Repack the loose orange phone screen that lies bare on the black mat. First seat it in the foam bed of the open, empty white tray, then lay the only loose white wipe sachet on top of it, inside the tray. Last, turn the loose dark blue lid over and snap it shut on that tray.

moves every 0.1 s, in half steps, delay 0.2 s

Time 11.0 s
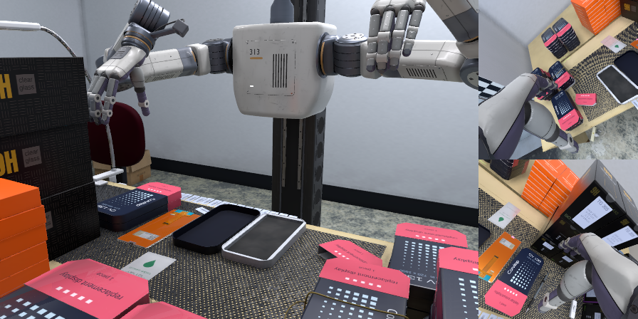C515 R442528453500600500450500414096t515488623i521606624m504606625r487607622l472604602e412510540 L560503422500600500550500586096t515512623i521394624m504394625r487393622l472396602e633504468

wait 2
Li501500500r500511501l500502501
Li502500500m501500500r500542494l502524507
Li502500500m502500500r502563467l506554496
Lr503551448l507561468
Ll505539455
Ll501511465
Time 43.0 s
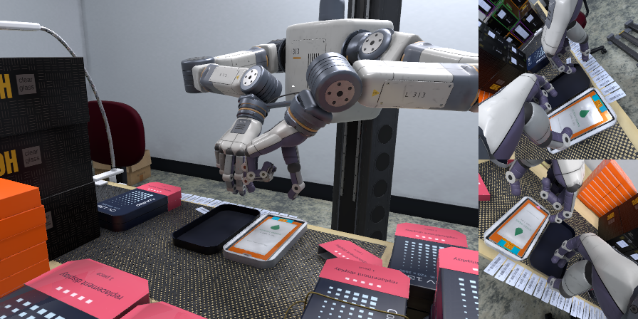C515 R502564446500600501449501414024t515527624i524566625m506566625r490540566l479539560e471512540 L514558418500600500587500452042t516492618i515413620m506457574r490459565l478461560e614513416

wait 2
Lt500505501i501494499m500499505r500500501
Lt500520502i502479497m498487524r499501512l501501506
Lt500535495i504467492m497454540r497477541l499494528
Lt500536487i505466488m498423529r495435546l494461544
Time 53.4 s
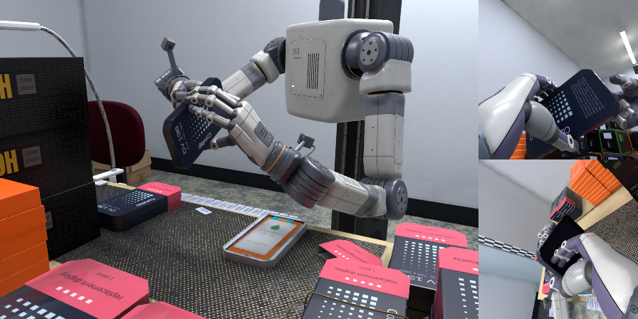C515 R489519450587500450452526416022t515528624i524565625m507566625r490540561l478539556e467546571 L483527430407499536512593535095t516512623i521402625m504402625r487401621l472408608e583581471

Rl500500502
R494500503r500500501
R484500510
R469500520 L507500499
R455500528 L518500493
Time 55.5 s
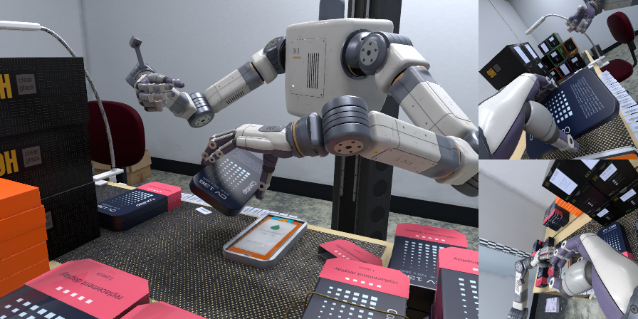C515 R463517480586500450451526417022t515528624i524565625m507565625r490540566l478539560e463545595 L498552424455586526580551469095t516512623i521402625m504402625r487401621l472408608e610547430

L511538497470512462500
L508528497477510469500
L507518499484506482500
L503508500
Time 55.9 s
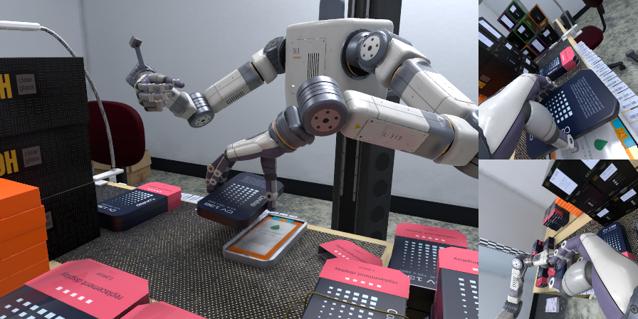C515 R463517480586500450451526417022t515528624i524565625m507565625r490540566l478539560e463545595 L502561423484599507587517454095t516512623i521402625m504402625r487401621l472408608e606537422

L501502501499500499500
Lt499480504i499508501m501509500r501503501
hold
hold
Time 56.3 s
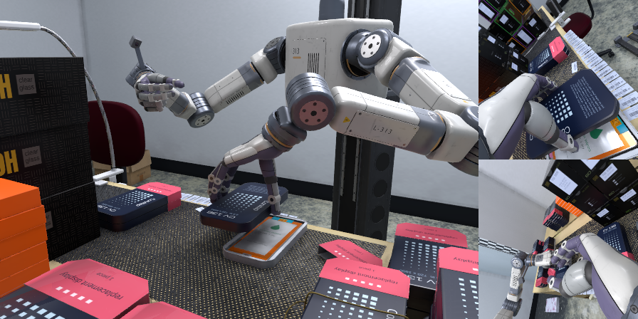C515 R463517480586500450451526417022t515528624i524565625m507565625r490540566l478539560e463545595 L503564422493600500587507451095t516512623i521402625m504402625r487401621l472408608e604536421

L511506494499500504500
L527514487499500507500r500502500
L545524477499500513500
L555530473497500514500
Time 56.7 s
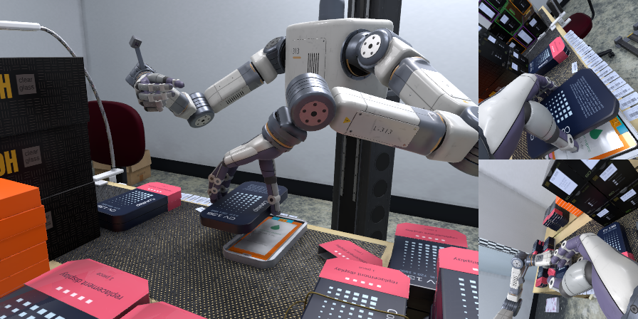C515 R463517480586500450451526417022t515528624i524565625m507565625r490540566l478539560e463545595 L503564422492600500587507451095t516511623i520401625m504402625r488401622l472408608e605536421

L548534474497500514500
L532532484497500508500
L514526491499500504500
L503520497
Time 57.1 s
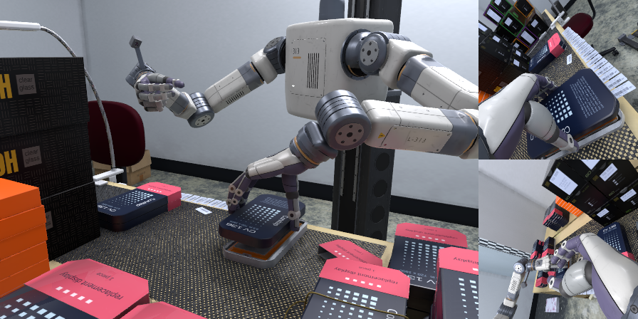C515 R463517480586500450451526417022t515528624i524565625m507565625r490540566l478539560e463545595 L512569417483599499586514451095t516511623i520401625m504402625r488401622l472408608e617533424

L497512497
L497506497
L499502496503500497500
L499502496506502497500
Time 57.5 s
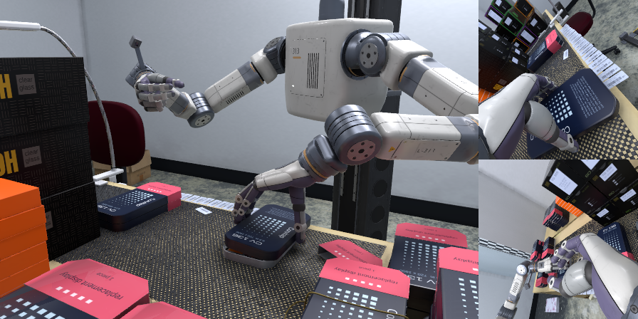C515 R463517480586500450451526417022t515528624i524565625m507565625r490540566l478539560e463545595 L514573416481598498586515451095t516511623i520401625m504402625r488401622l472408608e619535426

L497502497506502497500
L494502500506500497500
L494500503
L494500503
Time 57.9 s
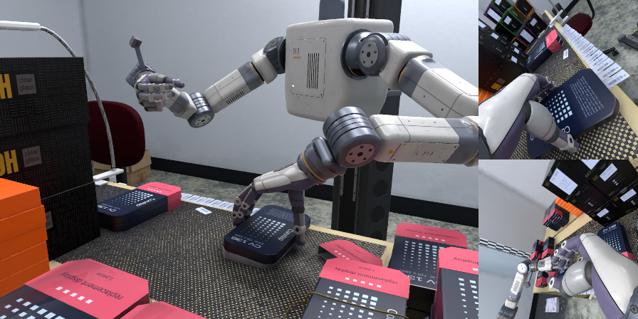C515 R463517480586500450451526417022t515528624i524565625m507565625r490540566l478539560e463545595 L513574416483598501585515450095t516511623i520401625m504402625r488401622l472408608e618535425

L497502503497500497500t498481504i500509502
L496502501496500493500
L496504501493500490500
L496506501494500489500
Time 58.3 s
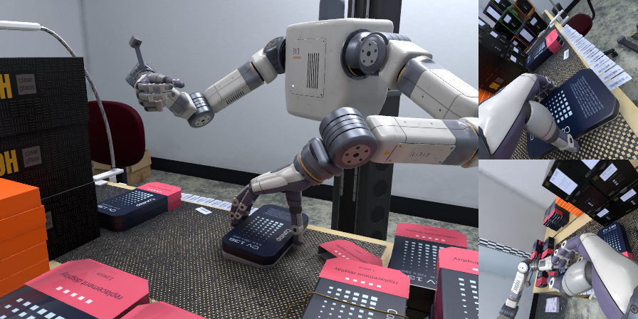C515 R463517480586500450451526417022t515528624i524565625m507565625r490540566l478539560e463545595 L513574416484599502586515451095t515512623i520401625m504402625r488401622l472408608e616536425

L499508501496500493500
L500510500
L501510501
Lt500480504
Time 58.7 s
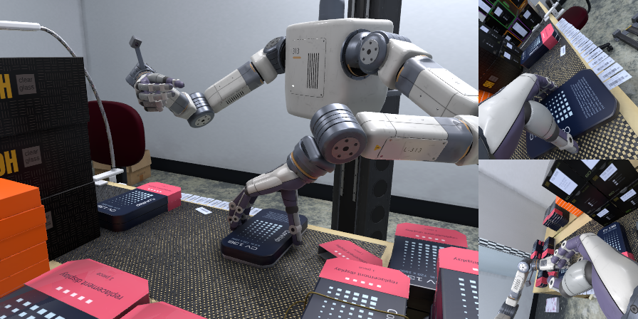C515 R463517480586500450451526417022t515528624i524565625m507565625r490540566l478539560e463545595 L512575416491600498587507450096t515512623i521401625m504402625r488401622l472408608e614535424

hold
hold
Lt500491503i500505501m500505500r500501500
Lt500501500i500499500m500501500r500500501
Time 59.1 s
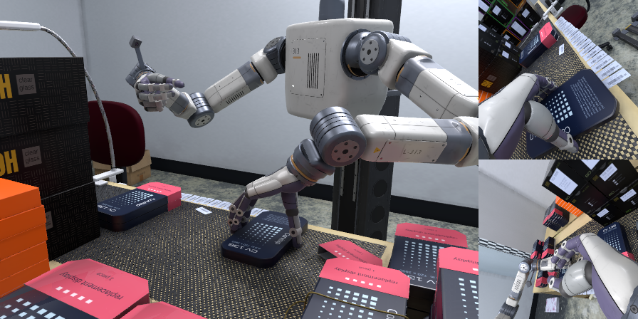C515 R463517480586500450451526417022t515528624i524565625m507565625r490540566l478539560e463545595 L512576416491600498587507450095t515512623i521401625m504402625r488401622l472408608e614535424

Lt500502499i500498500m500498500r500498500l500498499
Lt500504498i500496500m500496500r500496500l500496498
hold
Lt500502499i500496499m500495500r500495500l500496498
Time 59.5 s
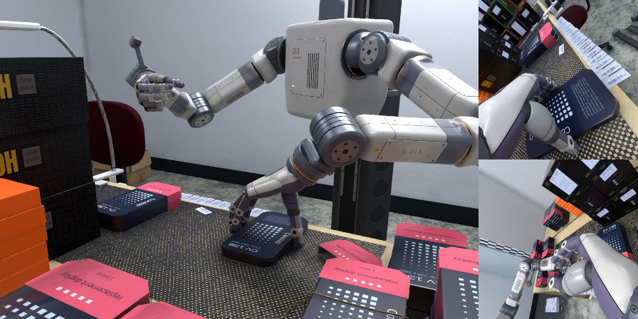C515 R463517480586500450451526417022t515528624i524565625m507565625r490540566l478539560e463545595 L512576416491600498587507450096t515514622i521399625m504400625r488399622l472408608e614535424

Lt500498501i500497499m500495500r500495499l500489495
Lt500497502i500497499l500491496
Ll500493496
hold
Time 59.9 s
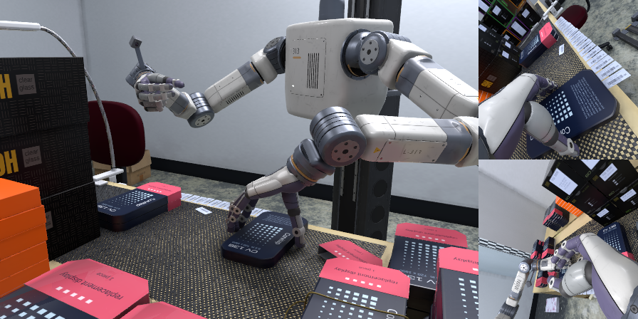C515 R463517480586500450451526417022t515528624i524565625m507565625r490540566l478539560e463545595 L512576416491600498587507450096t515515622i521394624m504394625r488393621l472396603e614535424

hold
hold
L499494499500500494500t500499500
L497484494503500486500
L496474493504498484500i500512501m500512500r500511501l500508505
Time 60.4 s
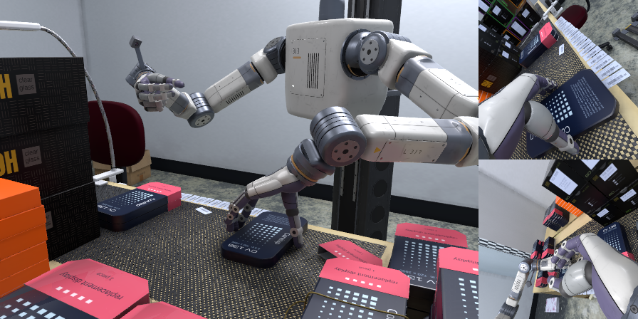C515 R463517480586500450451526417022t515528624i524565625m507565625r490540566l478539560e463545595 L512576416491600498587507450096t515514622i521393624m504393625r488392621l472394601e614535424

L496470496503498489500t500501500i500513502
L499476499m500512500r500513500l500507504
L501484499500500497500i500511500m500512500r500512500l500509504
Lt500489503i500505500m500502500r500506500
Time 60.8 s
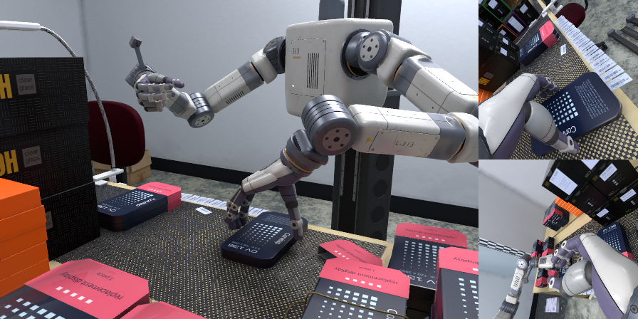C515 R463517480586500450451526417022t515528624i524565625m507565625r490540566l478539560e463545595 L512572415499600500587501451095t515513623i521404625m504402625r488401622l472400605e610534422

Lt500494502m500504500r500504500l500503501
Lt500489501i500503500m500504500r500504500l501505501
Lt500489500m500505500
Lt500490500l500503501
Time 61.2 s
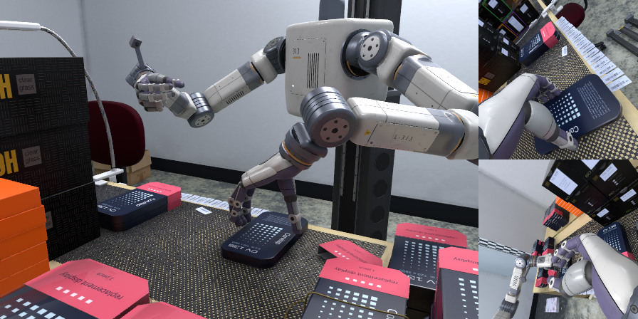C515 R463517480586500450451526417022t515528624i524565625m507565625r490540566l478539560e463545595 L512570415500600500587500451082t515507624i521411626m504410625r488411622l472408608e609533421

Lt499491500
Lt500486500i500509499m500505499
Lt500498500i501500500m500501500
Lt500495500i500502500m500501500
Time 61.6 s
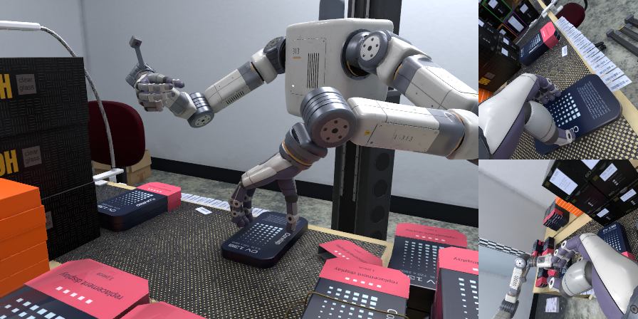C515 R463517480586500450451526417022t515528624i524565625m507565625r490540566l478539560e463545595 L512570415500600500587500451066t515496625i521414626m504414625r488414622l472412609e609533421

Lt500503499i500495500m500497500
L499504501m500498500
L499512501t500503500i500498500
L500518500
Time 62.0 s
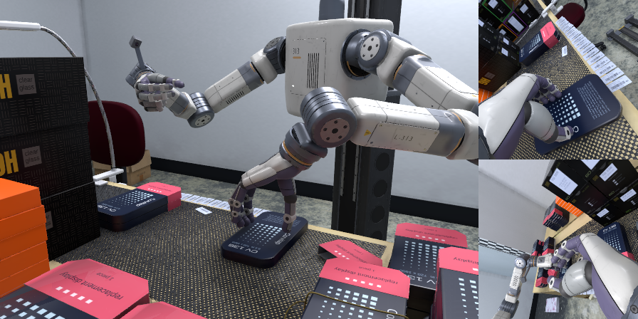C515 R463517480586500450451526417022t515528624i524565625m507565625r490540566l478539560e463545595 L512570415500600500587500451057t515489625i521417625m504416625r488414622l472412609e609533421

L500518500
L500516500
L500522500
L501528499t500499500
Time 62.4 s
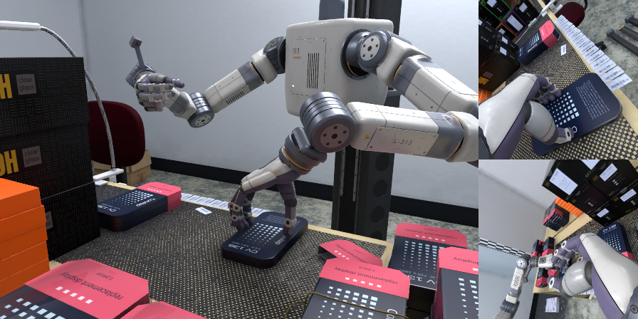C515 R463517480586500450451526417022t515528624i524565625m507565625r490540566l478539560e463545595 L512572415500600500587500451062t515492625i521415625m504415625r488414622l472412609e609534422

L501532499i500499500m500499501
L501534499
hold
Lt500498500
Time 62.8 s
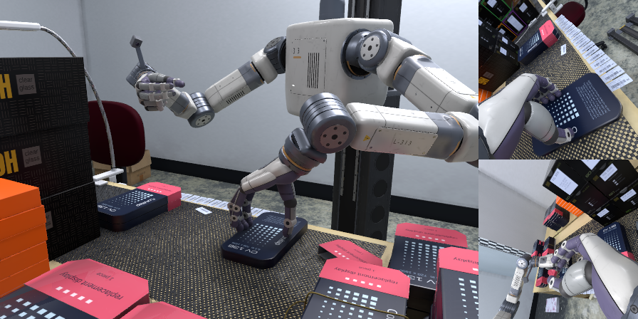C515 R463516481586500450451526417022t515528624i524565625m507565625r490540566l478539560e463545595 L512573415499600499587500451062t515493624i521415625m504415625r488414622l472412609e609534422

Li500498501m499498501
L503528497t499497500
L503520497
L501506499t499500500i500494500m499494501r500497500l501499500
L501490499i500494500
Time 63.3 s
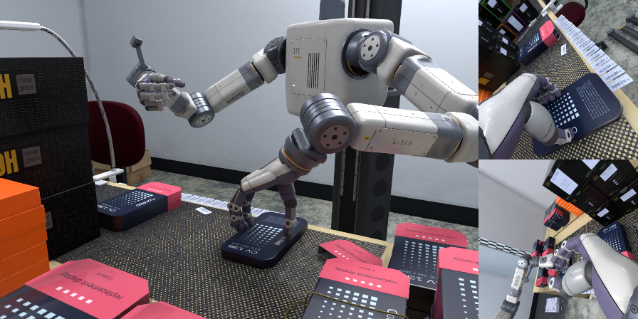C515 R463516481586500450451526417022t515528624i524565625m507565625r490540566l478539560e463545595 L512573415499600500587501451062t515493624i521415626m504415625r488414622l472412609e609535422

L500476500t499502501i500493500m499494501l500498499
L500468500t500502500i500499499m500496500
L500474500i500502499m501501499
Li500503500
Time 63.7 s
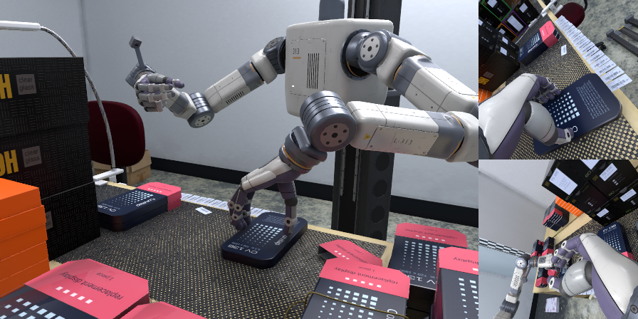C515 R463517480586500450451526417022t515528624i524565625m507565625r490540566l478539560e463545595 L512571415500600500587500451068t514493624i521409626m503410626r488412622l473411609e609534421

Lm500502499
L500500500m500501500
R500500500 Lm500501500
hold
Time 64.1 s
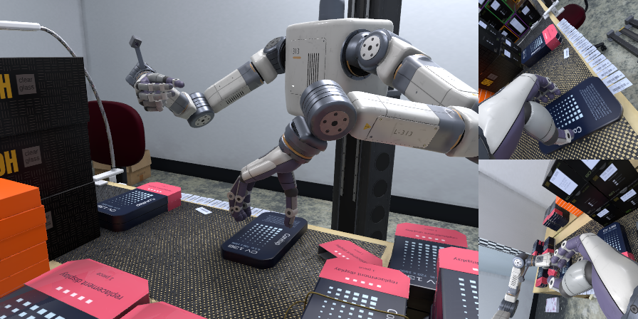C515 R463517480586500450451526417022t515528624i524565625m507565625r490540566l478539560e463545595 L512568415500600500587500451068t514494624i521412625m504411625r488412622l473413610e609533421

hold
L507490504t501506500i500494500m500495500r500494500l499493498
L517476508t501516499i500486500m500484500r500486500l500488495
L531456514i500488500
L544440518i500493499r500491500
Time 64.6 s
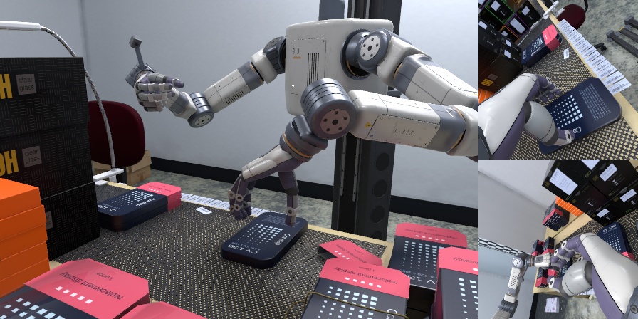C515 R463517480586500450451526417022t515528624i524565625m507565625r490540566l478539560e463545595 L513567416500600500587500451074t515497624i521408626m504409625r488408622l473410609e609532421

L554424522i500497499r500496500l499493497
L558416527e552454507
L557418528r500499500l498493497e538496515
L552428524
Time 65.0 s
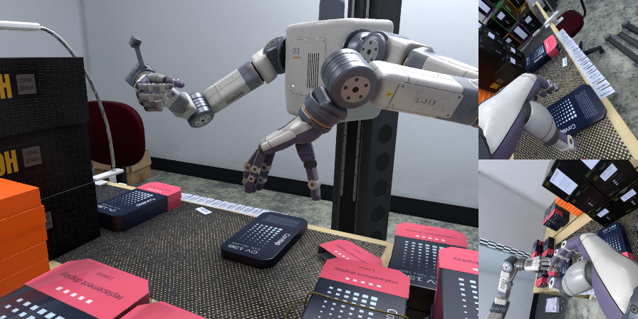C515 R463517480586500450451526417022t515528624i524565625m507565625r490540566l478539560e463545595 L521554419500600499587500451096t515510623i521399626m504396625r487396622l473402605e618522420

L541446515
L528462511
L516480507
hold
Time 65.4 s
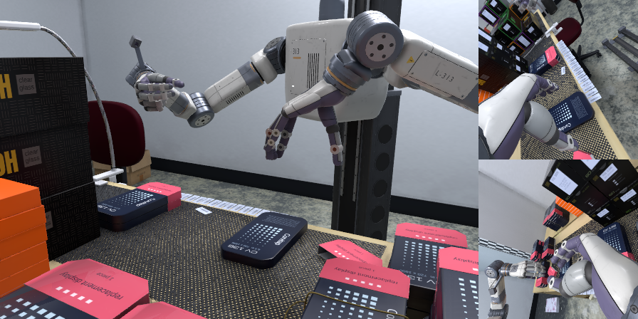C515 R463517480586500450451526417022t515528624i524565625m507565625r490540566l478539560e463545595 L530542423500600500587500451096t515510623i521398626m504396625r487395622l472398604e624523423

hold
hold
hold
hold
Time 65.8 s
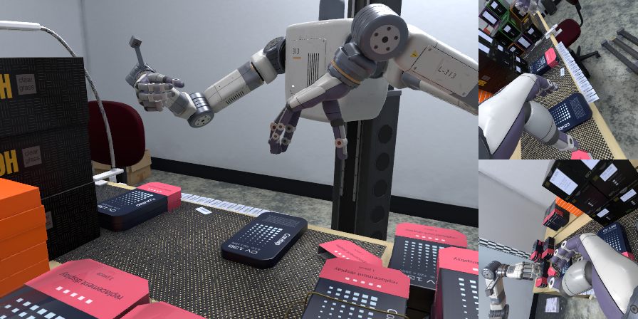C515 R463517480586500450451526417022t515528624i524565625m507565625r490540566l478539560e463545595 L532540424500600500587500451096t515510623i521398625m504396625r487395622l472398604e624524424

hold
hold
hold
hold
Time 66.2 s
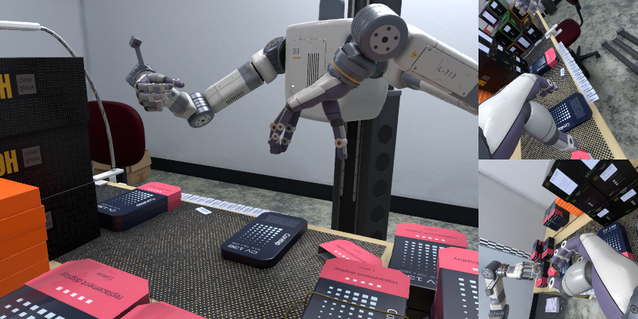C515 R463517480586500450451526417022t515528624i524565625m507565625r490540566l478539560e463545595 L532540424500600500587500451096t515510623i521398625m504396625r487395622l472398604e624524424

hold
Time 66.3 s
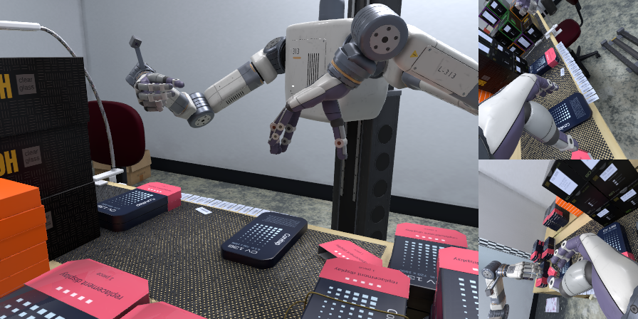C515 R463517480586500450451526417022t515528624i524565625m507565625r490540566l478539560e463545595 L532540424500600500587500451096t515510623i521398625m504396625r487395622l472398604e624524424

hold
hold
hold
hold
hold
hold
hold
hold
hold
hold
hold
hold
L500498500
done
